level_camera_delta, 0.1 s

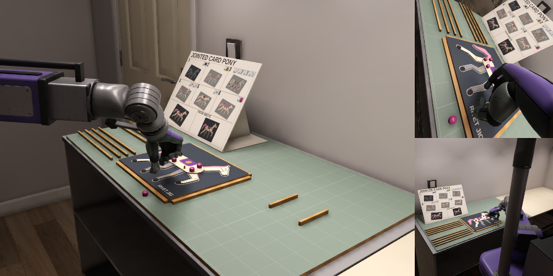R -118 396 900, 1 100 0, 25 -1 97, 7, tips 18 29 104, 18 66 105, 7 36 87, -9 31 78, -18 32 70. Base. Camera 452, 0 33 94, 100 0 0

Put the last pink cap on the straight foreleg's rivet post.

R487506478499468501499t500499500i500500500m500500500r500500499l500500500 B500500500
